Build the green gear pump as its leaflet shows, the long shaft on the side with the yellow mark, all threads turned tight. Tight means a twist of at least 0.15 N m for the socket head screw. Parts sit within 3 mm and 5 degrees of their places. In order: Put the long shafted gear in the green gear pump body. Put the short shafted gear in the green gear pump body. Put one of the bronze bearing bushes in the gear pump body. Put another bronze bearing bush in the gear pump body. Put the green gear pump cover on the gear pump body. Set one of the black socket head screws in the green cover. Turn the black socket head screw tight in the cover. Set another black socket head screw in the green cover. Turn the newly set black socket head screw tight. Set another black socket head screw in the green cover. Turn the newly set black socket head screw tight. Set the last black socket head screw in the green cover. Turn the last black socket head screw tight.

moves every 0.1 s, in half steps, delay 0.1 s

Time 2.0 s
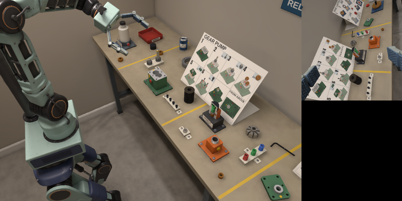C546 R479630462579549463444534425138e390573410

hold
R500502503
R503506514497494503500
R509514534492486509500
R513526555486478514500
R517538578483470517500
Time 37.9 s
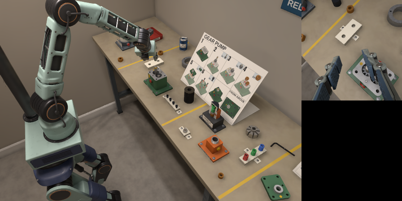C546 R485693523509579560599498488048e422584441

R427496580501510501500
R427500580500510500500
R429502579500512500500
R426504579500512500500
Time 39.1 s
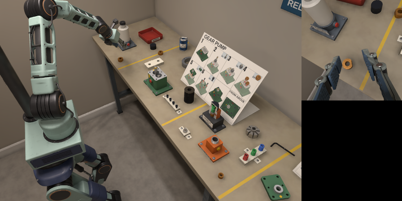C546 R439704574522579557593499464048e390597471

R483580517501508501500
R494560506501506499500
R499538501
R500516500
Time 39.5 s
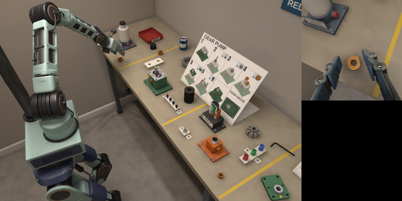C546 R434722579526579556591499458048e387608481

hold
hold
R499500499
R500502500
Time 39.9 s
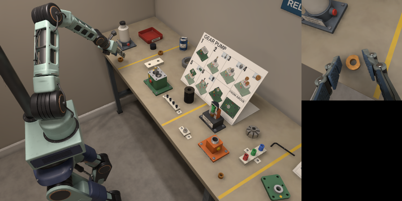C546 R435723579526578556591499459048e388608481

R499506501
R499512501
R499520501
R499526501
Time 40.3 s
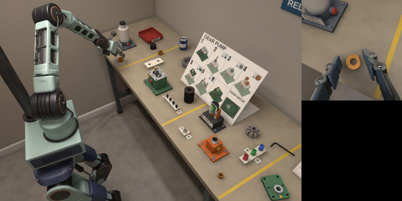C546 R434725579526579556591499459048e389610482

R500522503
R499514501
R500508500
hold
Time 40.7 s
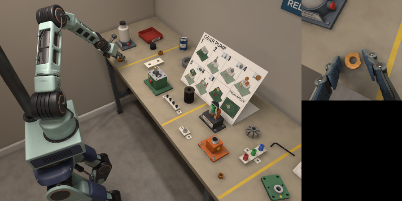C546 R434729579526578556591499458048e391611483

hold
R500500500500500503468
hold
R500498500500500500500
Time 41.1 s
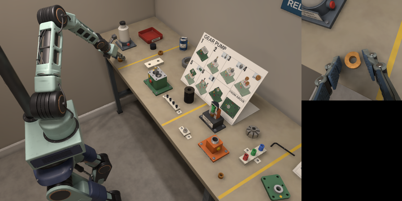C546 R434729579525579556591500458045e392611483

hold
R500500500
hold
hold
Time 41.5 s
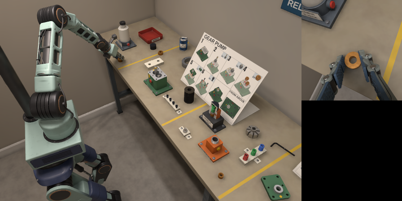C546 R434729579525579556591500459032e392611483

hold
R500488500
R501474499
R503452497500506500500
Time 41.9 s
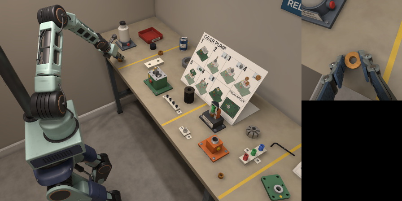C546 R434728579525579556591500459032e391611483

R504434496500512500500
R508414491500514500500
R517402483500516497500
R529406470500518497500
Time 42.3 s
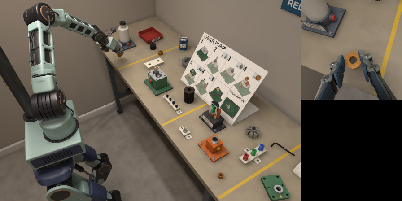C546 R436712578530579554587501451032e374607478

R539412460500518500500
R552426447500518500500
R560440438499518499500
R564458431499518499500
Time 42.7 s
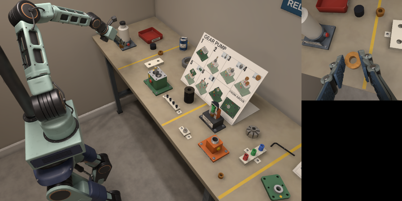C546 R445694568537579550580500440032e369600470

R568468427500518500500
R570480426500518500500
R573490423499518499500
R571498424499518499500
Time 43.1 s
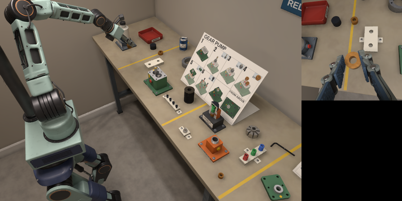C546 R460688551543579544571500430032e373595465

R573500423500518500500e531482485
R574502421500518500500e535482487
R573504423499518499500e534486491
R573508423499518499500e532490495
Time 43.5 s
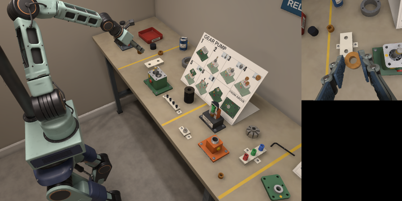C546 R474688537548579539563501422032e378592463

R570512426500518500500
R560520436500516500500
R547528448500514500500
R528530469
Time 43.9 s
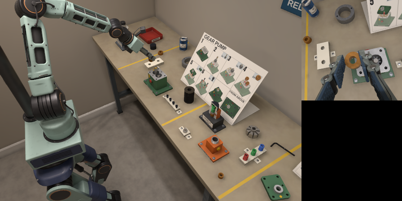C546 R490692519553579532551500414032e388590462

R508526489
R500514497499502499500
hold
hold
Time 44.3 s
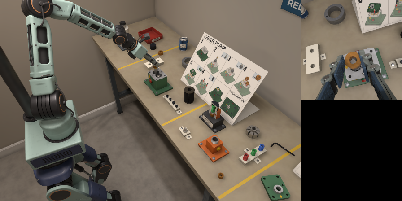C546 R493696516554579530548500413032e390591463

hold
R499506501
R499512504
R500518503
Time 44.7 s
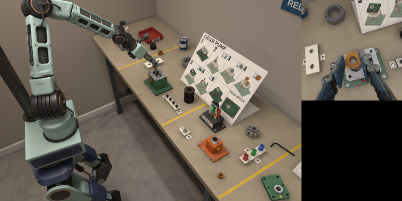C546 R492697517554579530548500413032e391591464

R500522500
R499534499
R500540500
R500534500
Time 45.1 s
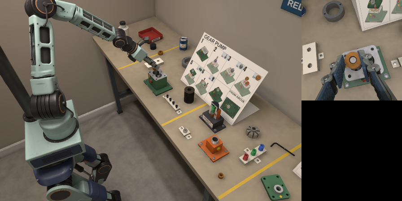C546 R492702517554578530548499412032e394592464

R500526500500498500500
R500516500
R500512500
R500510500
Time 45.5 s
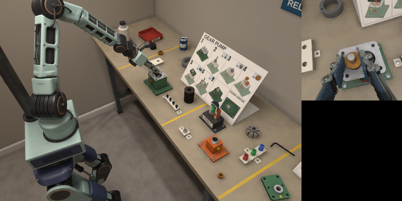C546 R492709517554578530549499413032e402592464

hold
hold
R500500500500500500510
R500500500500500500507
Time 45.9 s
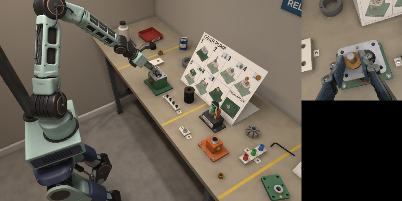C546 R492709517554578530549499413032e402592463

hold
hold
hold
hold
R500492500
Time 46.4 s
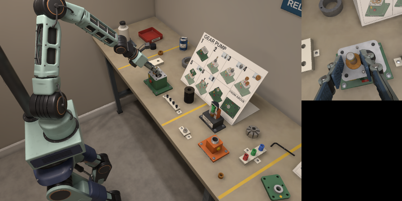C546 R492709517554578530549499413039e402592463

R500482500
R500466500
R500454500500500500506
R500442500
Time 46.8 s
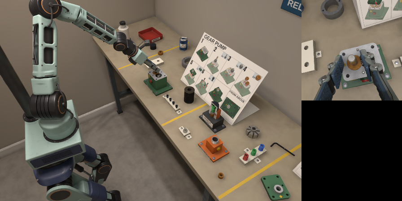C546 R492704517554578530549500413039e398591464

R501434501500500500511
R501432501
R500438500
R501456501
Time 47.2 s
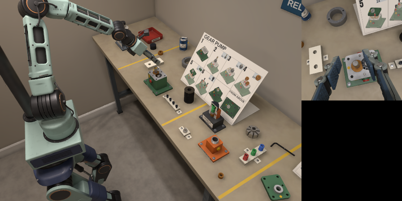C546 R492690517554579530549500413050e387590463

R501472501
hold
R500498500
hold
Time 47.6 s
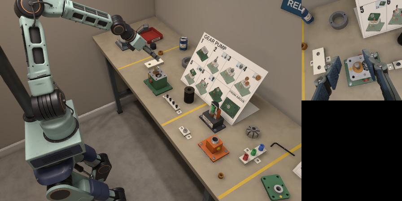C546 R492685517554579530549500413050e384590462

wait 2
B506497500
B516492500
B528487500
B538483501
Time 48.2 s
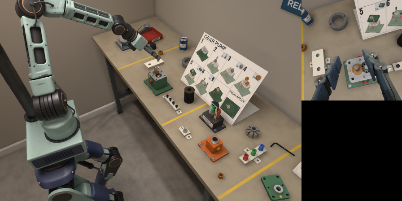C546 R495684517554578530549499413050e387590461

B546479501
B552475501
B556473501
B558472501
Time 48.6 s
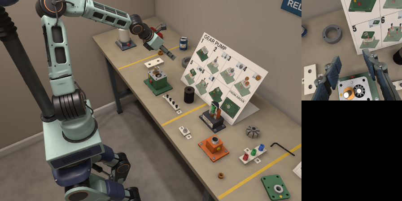C546 R516685516554578530549500413050e408590460

B556474500
B553475500
B547478501
B539482501
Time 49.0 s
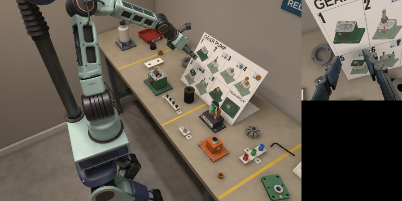C546 R547685514554579530549500413050e441590458

B529486500
B519491500
hold
hold
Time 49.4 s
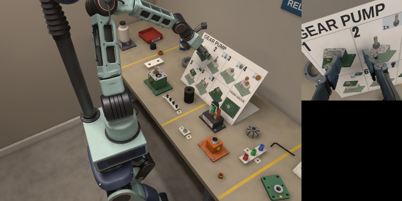C546 R560685513554579531550500413050e451590457

hold
hold
hold
hold
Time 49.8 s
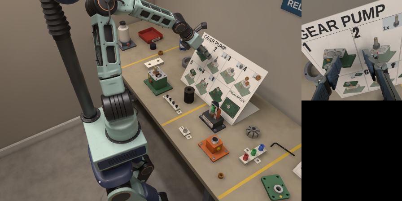C546 R559685513554579530550500413050e451590457

hold
R497490503500498500500
R493480510500494500500
R481474529500484500500
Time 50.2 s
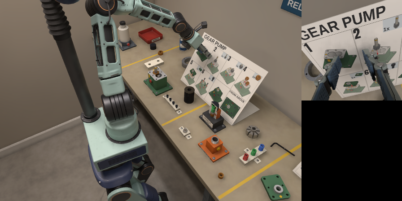C546 R558682514553579532551500414050e450589456

R468476550500474500500
R456482566500468500500
R449486576501466499500
R446490578501464499500
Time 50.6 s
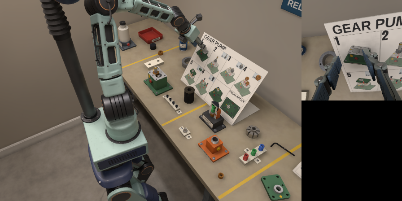C546 R551679525547578541567499426050e452587453

R444494580503462500500
R446496576501462501500
R446496578501462501500
R444498580503464500500
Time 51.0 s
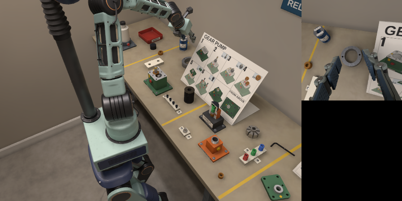C546 R539677543533578553585499447050e456586451

R444500580503464500500
R444504577503462500500
R446506576501462501500
R447514577501464501500
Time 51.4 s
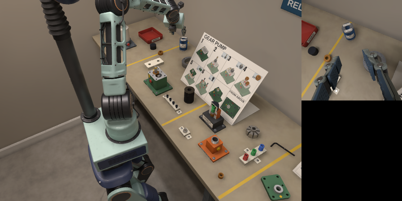C546 R527678560518578561596499473050e461588456

R446520578503464500500
R449530573503462500500
R451540570503462500500
R456552563501464501500
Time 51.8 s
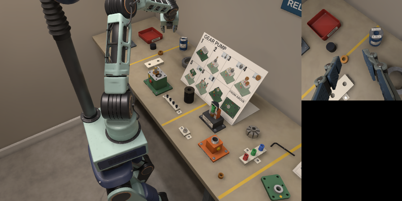C546 R515683577500578563600499501050e466596465

R458562557503464503500
R467572549504464501500
R472582540503464500500
R481586529503464500500
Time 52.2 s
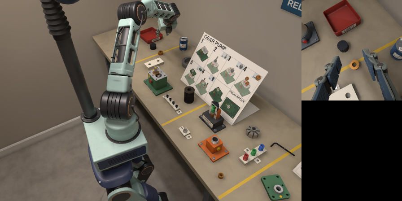C546 R506699590480577561595500532050e477613478

R485592519501462501500
R493584510501468501500
R494574506501472501500
R497552503503482500500
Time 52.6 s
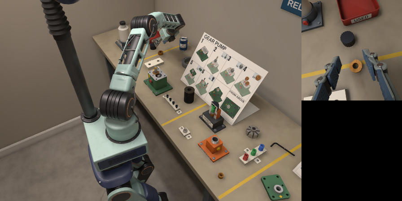C546 R504716593466577555585500552050e485627484

R500536500
R499516499500498500500
hold
hold
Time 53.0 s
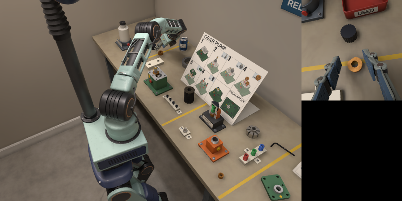C546 R503723593463576553582500558050e488636486

hold
R501506499
R501514499
R503524497500502500500
R503528497
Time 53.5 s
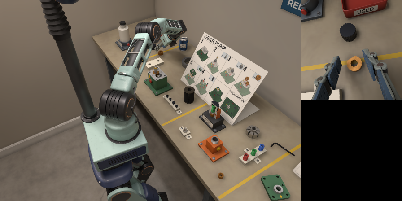C546 R503725593463576553582500557050e488637486

R501526499
R500518500
hold
R500502500
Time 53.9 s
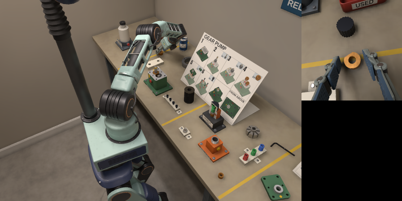C546 R504729592463576553582500557050e489639487

R500500500500500500470
hold
hold
hold
